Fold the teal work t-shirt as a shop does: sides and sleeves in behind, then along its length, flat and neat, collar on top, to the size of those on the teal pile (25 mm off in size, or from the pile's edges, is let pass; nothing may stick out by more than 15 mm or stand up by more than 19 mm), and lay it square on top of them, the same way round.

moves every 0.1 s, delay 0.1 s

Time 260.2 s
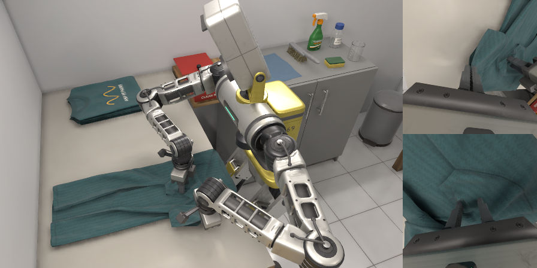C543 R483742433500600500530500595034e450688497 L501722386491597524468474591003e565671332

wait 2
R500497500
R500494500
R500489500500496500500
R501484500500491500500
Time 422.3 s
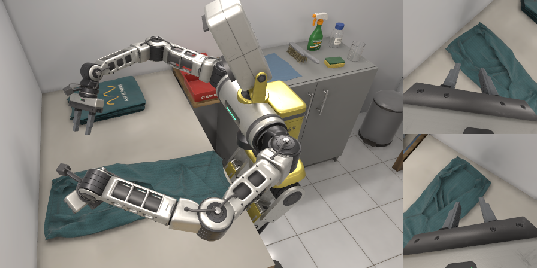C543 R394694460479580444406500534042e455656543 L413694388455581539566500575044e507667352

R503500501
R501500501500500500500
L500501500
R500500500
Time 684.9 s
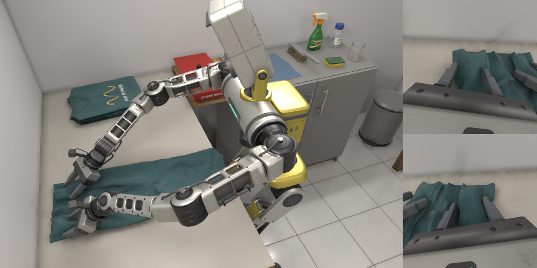C543 R376741429436561454442501582058e456685506 L387741392421561498496498600058e492679370

hold
L501500499
L501501498
L500501496
L500501495
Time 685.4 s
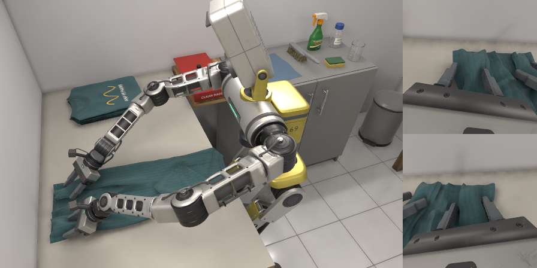C543 R376741429436561454442501582058e456685506 L387741392421561498496498600058e492679369

L500501494
L500501495
L501500496
L501500497
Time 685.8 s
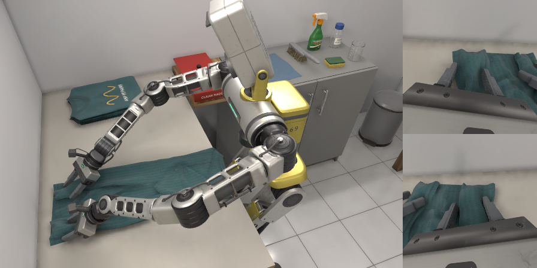C543 R376741429436561454442501582058e456685506 L387741389421561498496498600058e493679368

hold
hold
R500495500 L500495500
R501489501501501499496 L502489500500500499504
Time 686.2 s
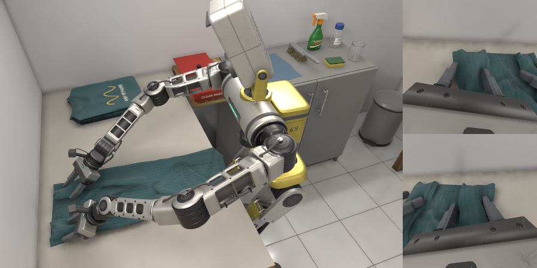C543 R376741429436561454442501582058e456685507 L387741389421561498496498600058e493678368

R505481502502502498497 L506481501500498497500e502482494
R509475504503503496497 L511476501499497495504e502476493
R511474507504505495500 L515474502499496493500e504474492
R513477507505505494500e497490505 L517477502500496492503e504476493
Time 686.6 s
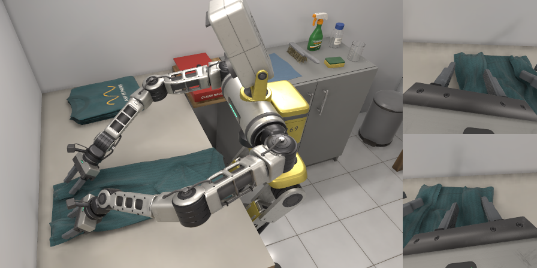C543 R379732430437565458446501584051e454678510 L391732389424565495493499600066e494669365

R511483506504505494500e498483503 L515483501500496493500
R508490505503503496500 L510489501500497495500
R504495503 L506496500
R501498501500501499500
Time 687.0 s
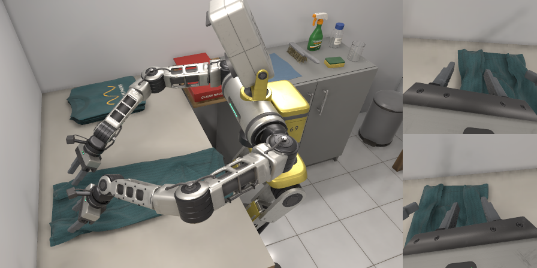C543 R383725432439572466451500587051e454672512 L396725390431572491487500599069e496664363

hold
hold
R498501497500500501496
R496502494499500502489
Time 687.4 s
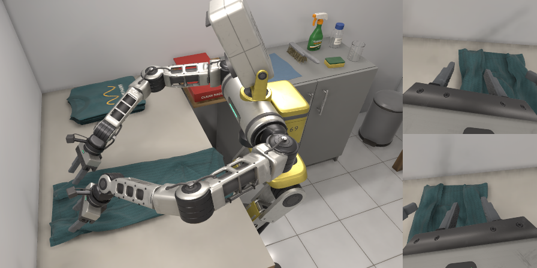C543 R383725433439572466451500587051e454672511 L397725390431572491487500599069e496664363

R493504490498500503500
R490505486498500504494
R489508484498501505500
R489511484497501505496
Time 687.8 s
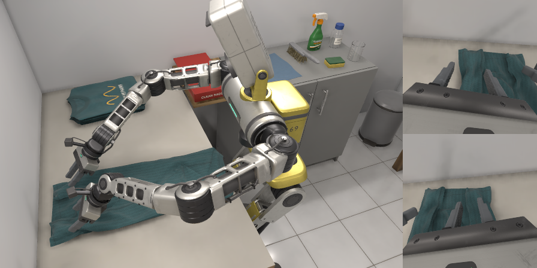C543 R380727428436568465452500588034e455676504 L397725390431572491487500599069e496664363

R491516487497501504500
R493519491
R496520495499500502500
R498519498
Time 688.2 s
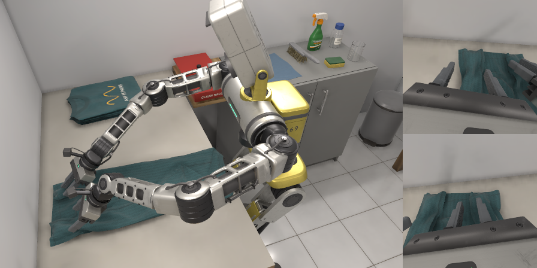C543 R376735422432564463453500588030e457682497 L397725390431572491487500599069e496664363

R500514499
R500508500
R500504500
hold
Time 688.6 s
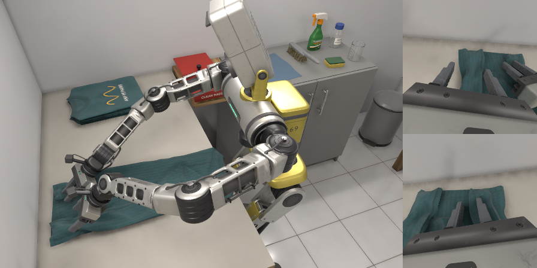C543 R376740422431563463453500588030e458685495 L397725390431572491487500599069e496664363

hold
R500500500500500500490
R500500499
hold
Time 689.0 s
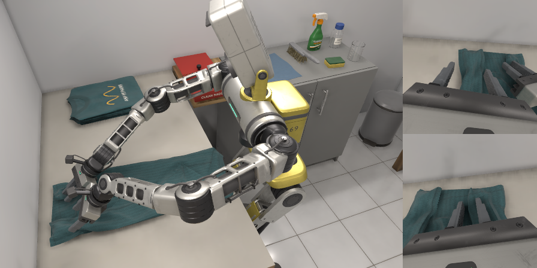C543 R376740422431563463453500588020e458685495 L397725390431572491487500599069e496664363

R501500499
R501500500500500500490
R500500500
hold
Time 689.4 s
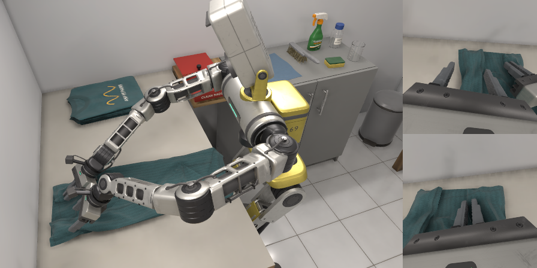C543 R376740422431563463453500588010e458685495 L397725390431572491487500599069e496664363

R500500499
hold
hold
hold
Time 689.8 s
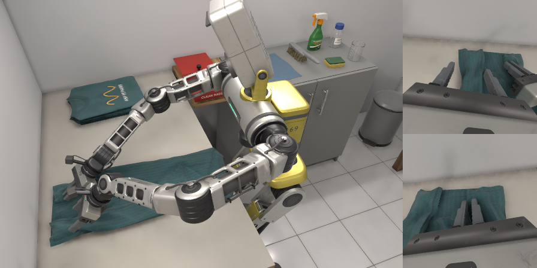C543 R376740422431563463453500588010e458685495 L397725390431572491487500599069e496664363

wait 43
R500500500500500500495
R501500499500500500495
R501500499500500500495
R501500499
hold
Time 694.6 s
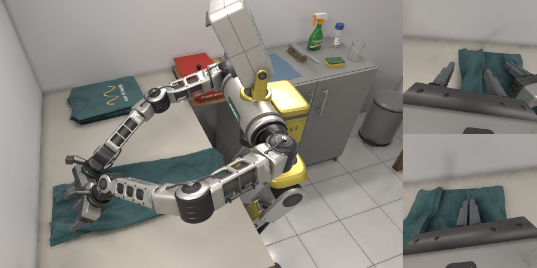C543 R376740421431563463453500588002e458685495 L397725390431572491487500599069e496664363

hold
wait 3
R500498500499500499500
R500495501497500499500
R499492502495500498500
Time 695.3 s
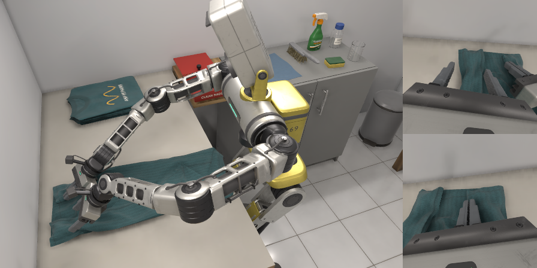C543 R377739421432562462453502588002e458684496 L397725390431572491487500599069e496664363

R499492502495500498500
R499492502495500498500
R499494501496500499500
hold
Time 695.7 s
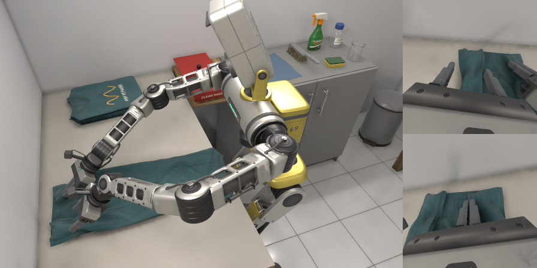C543 R376736422433561457453510588002e457683500 L397725390431572491487500599069e496664363

R500499500
hold
hold
R500500500499500499500
R501499498496500498500
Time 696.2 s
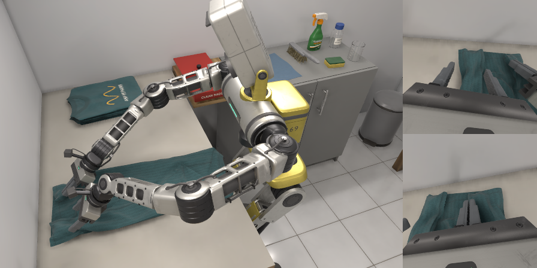C543 R376735422434561457453511588002e457683500 L397725390431572491487500599069e496664363

R501498495493500498500
R503497491492500497500
R504498490492500497500
R504500489493500498500
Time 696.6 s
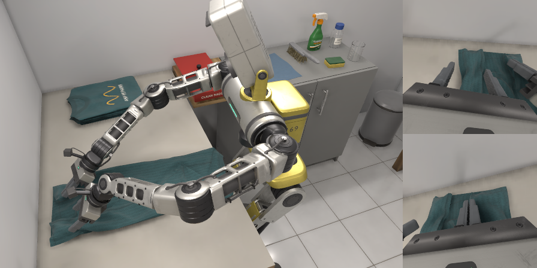C543 R377734419436558450454522586002e457685500 L397725390431572491487500599069e496664363

R503502490495500498500
R502504493
R501506497
R500507502502500501500
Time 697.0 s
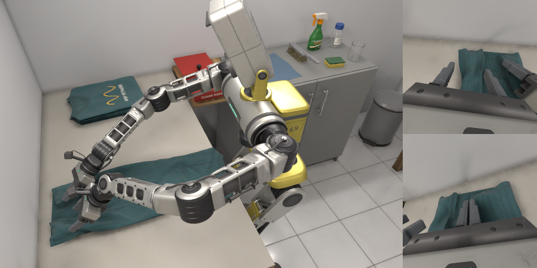C543 R378736416437557448454527585002e458686498 L397725390431572491487500599069e496664363

R499507505505500502500
R497506508508500503500
R496505510510500504500
R496504510510500504500
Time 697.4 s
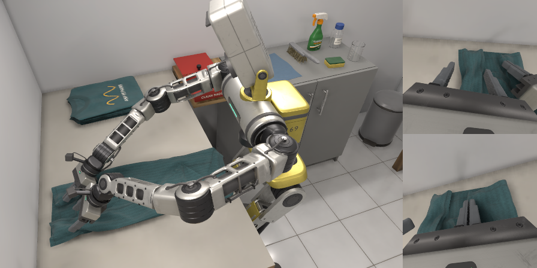C543 R377739419434560454453515587002e458686497 L397725390431572491487500599069e496664363

R497503508509500503500
R498502506507500502500
R499501505505500501500
R499500503503500501500
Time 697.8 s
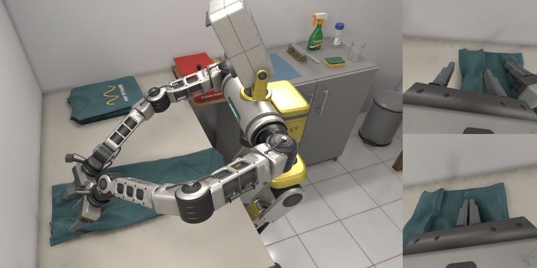C543 R376740422433562460453504588002e458685497 L397725390431572491487500599069e496664363

R499500501
hold
hold
R500500501500500500511 L496501499500501500500
R499499503500500500522 L491501498500503501503
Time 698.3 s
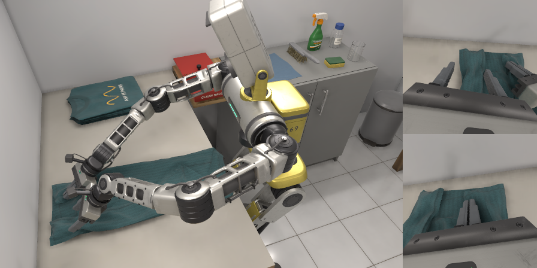C543 R376739422432562461453503588002e458685497 L397725390431572491488500599069e496664363

R498497505500499500500 L485503497501506502500
R498494504500498500504 L480504495501508503500
R498492503500498500500 L478505495501509503500
R498490504500497500519 L480507495501508503503
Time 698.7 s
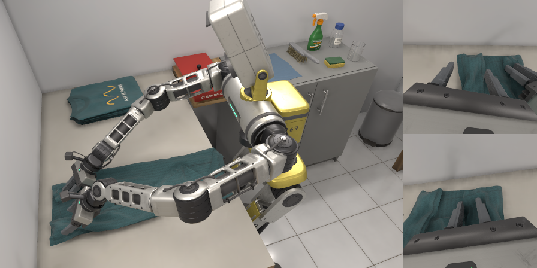C543 R375738424433562460451503587028e457684499 L389727388428570499497499600072e493669366

R494487508500495500500 L483508495500506504500
R489484511500492499523 L487508496500505503500
R485488515501490499500 L491508498500504502500
R484495515501490500505 L494509499500503501500
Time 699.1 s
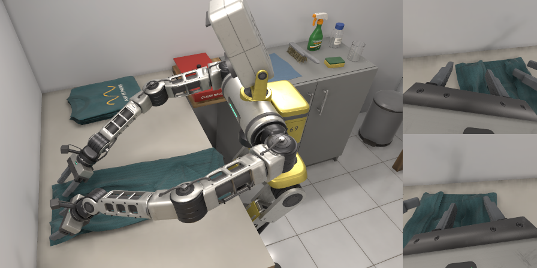C543 R372732428437563454443503582070e456681503 L382730386426566506506498600075e491675370

R488502511501493500500 L497507499
R494507505501495500500 L499504500
R498506501 L500502500
hold
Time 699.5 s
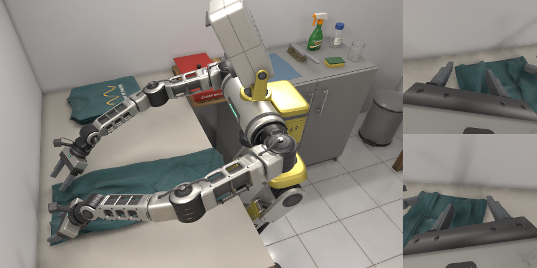C543 R367733432442564449435502576075e457684501 L381733386425566508508498600075e491677371

R500500500
hold
hold
hold
R500507502500500500503 L500507499500500500503
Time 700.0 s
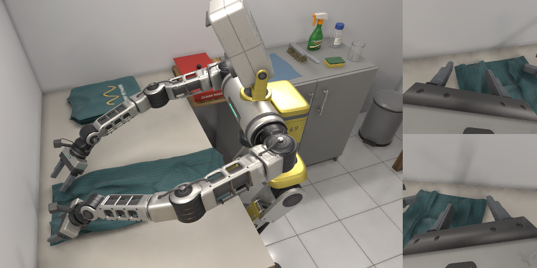C543 R367733432442564449435502576075e457684501 L381733386425566508508498600075e491677371

R500513503 L501513499
R500516501 L501516500
R500514500 L500514500
R500512500 L500512500
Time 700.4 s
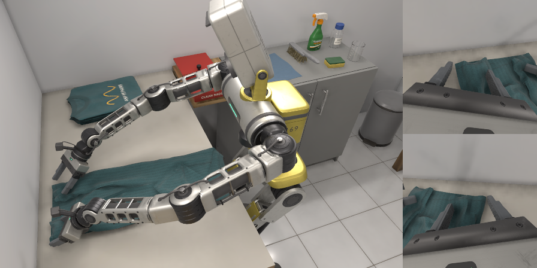C543 R367739433442564449435502576078e458687499 L381739386425566508508498600078e491681373

R500509500 L500509500
R500506500 L500506500
R500503499500500500491 L500503501500500500491
R501503498 L500502501
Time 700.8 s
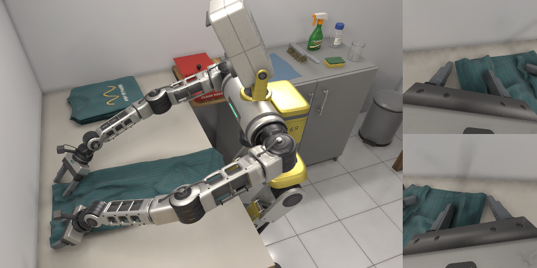C543 R367741433442563449435503576070e459689497 L381741386425566508508498600070e491683374

R502503498500500500490 L500502502500500500490
R502503498 L500502504
R502503498501500500490 L500502504500500499490
R504503496501500500490 L500502505500500499490
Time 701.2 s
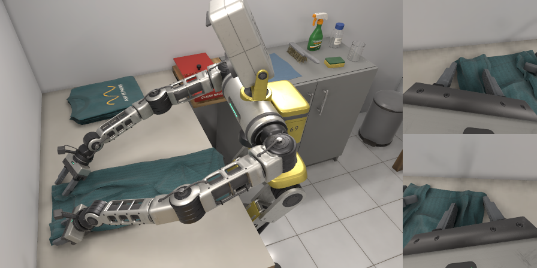C543 R368741431442563448435503576050e459689498 L382741388425566508508497600050e490683374

R503503497501500500490 L500502504499500500490
R504503496501500499490 L501502506499500500490
R504503497501500499492 L501502505500500499492
R504503496 L500503505
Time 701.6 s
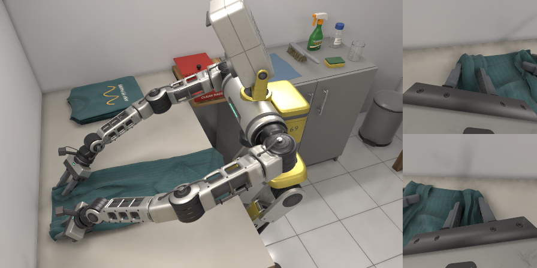C543 R370741430442563448435503576032e458688498 L382741390425566508508497600032e490682375

R503503497501500500490 L500503505500500500491
R504503496501500500490 L501503506
R504504497501500500493 L501503505499500499492
R504504496 L501503506
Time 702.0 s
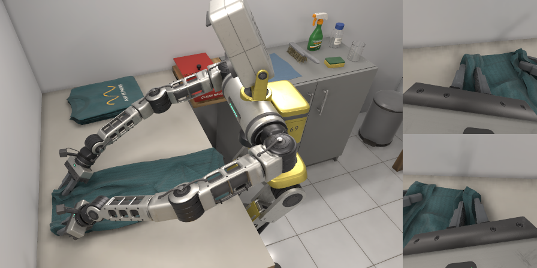C543 R371741428441563449435502576016e458688499 L382741392425566508508498600015e490681375

R503504497500500499492 L501503506500500499492
R505504496500500499492 L501503506500500499492
R504504496 L500503505
R503504497 L500503505
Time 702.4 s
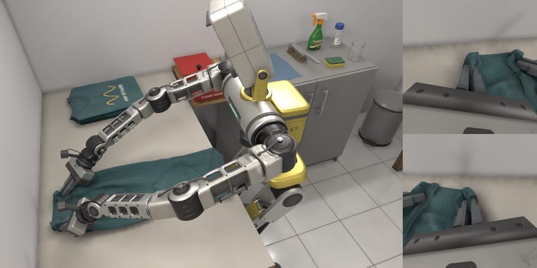C543 R372741427441562449436502577008e458688499 L382741394425566507508498600007e490681376

R503504498 L500503503
hold
R502504499
hold
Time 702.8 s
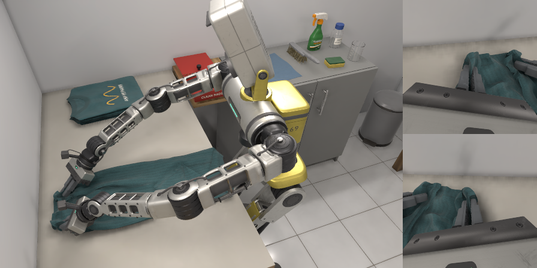C543 R373741426441562449436502577008e458688499 L382741394425566507508498600007e489681376

hold
R501502500500499500500 L501501501501501501500e500496498
R501499500499499501500 L501499501501501503500e501495495
R501493500496499503500e495494511 L501493500501501505500
R501487500494499505500e495492516 L500487500502501508500
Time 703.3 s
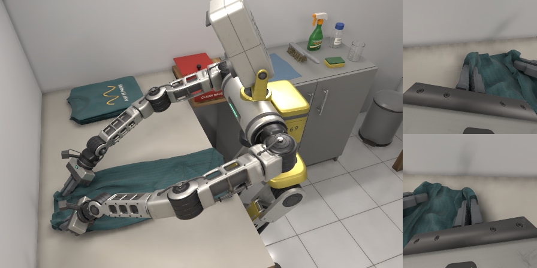C543 R373741426441561447435503576007e457687502 L382741394423563509509497600007e490679374

R501482501492498507500 L501482500503502511500
R502480500490497508500 L502481502503504513500
R502478500490496508500 L502479501503505514500
R503478500489496508500 L502478501504505514500
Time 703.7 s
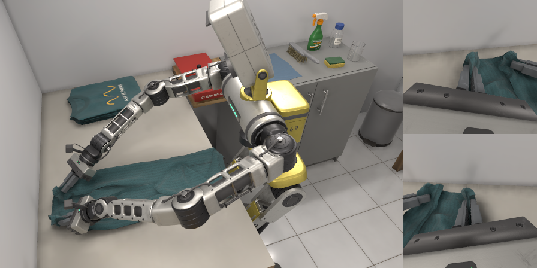C543 R373733426437547438432505573007e456686511 L383733395414549515514495599007e496683365

R503478501489496508500 L502478500504505514500
R502479501489495508500 L502478500504505514500
R502480501489495509500 L502479500504505514500
R503481501490495508500 L502480500504505513500
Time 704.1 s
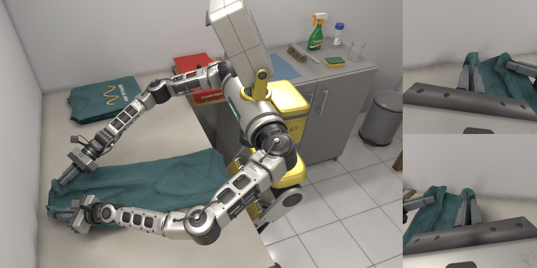C543 R374723427437528428426508567007e458691518 L384723395407529524522492597007e503693361

R502484501491495506500 L502483500504505511500
R501486500493496505500 L502486501503504509500
R501492500495497504500 L502491501502503506500
R501495501497498502500 L501495501501502504500
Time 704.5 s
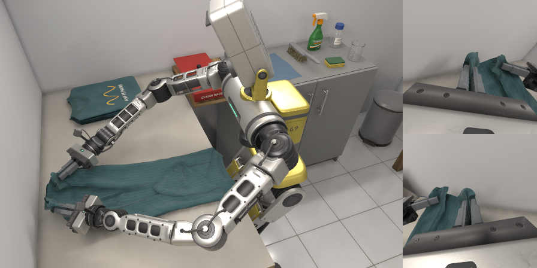C543 R375716427440513421421508561007e458691519 L385716395406513531530492595007e506698360

L500497500
L500499500501500501500
L500500500
hold
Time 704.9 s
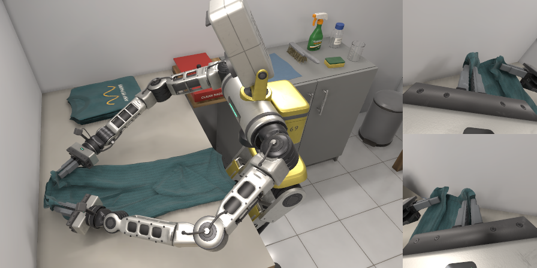C543 R376715427441511420421509560007e458690520 L385715395406510532531491595007e506699361

hold
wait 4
R500497499499500501500 L500497500500501501500
R500494499498499502500 L500493500500501502500
R501488500497497503500 L500488500501502504500
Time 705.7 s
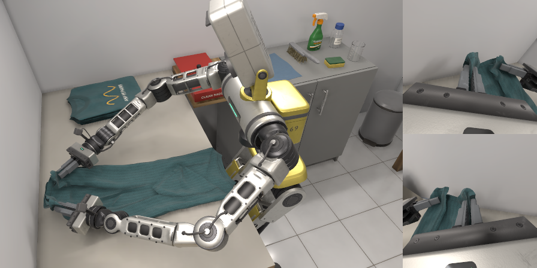C543 R375715427441509420420508560007e458690520 L385715395406509532532492594007e506698361

R501482501496496504500 L500482501501504506500
R502476502494495506500 L502476500501506508500e499489494
R504472502493493507500 L504472501502507510500e499486493
R506468502492492508500 L506469501502508511500
